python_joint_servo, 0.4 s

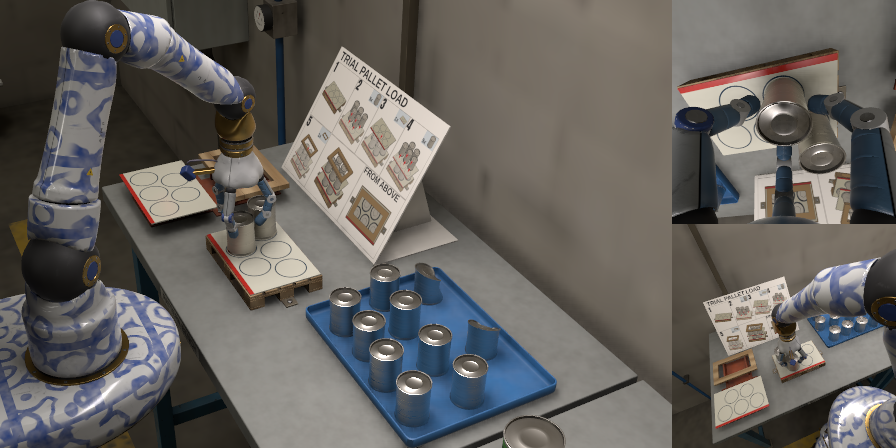R joints -43 21 -18 113 8 48 -27, 419 193 96, -1 0 -100, 67 74 -1, 55, tips 0 -35 146, 31 18 147, -30 18 146. Torso joints 536. Base. Camera -111 -1189 1048, 39 74 -55, 89 -46 1
arm.servo_j([-0.754, 0.359, -0.310, 1.976, 0.147, 0.836, -0.473])
arm.gripper.move(0.055)
arm.move_thumb(0.000, -0.035, 0.146)
arm.move_index(0.031, 0.018, 0.147)
arm.move_middle(-0.030, 0.018, 0.146)
torso.move(0.536)
base.move(0.000, 0.000, 0.000)

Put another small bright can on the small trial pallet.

arm.servo_j([-0.755, 0.353, -0.311, 1.972, 0.144, 0.845, -0.470])
arm.gripper.move(0.062)
arm.move_thumb(0.000, -0.039, 0.146)
arm.move_index(0.034, 0.020, 0.146)
arm.move_middle(-0.034, 0.020, 0.146)
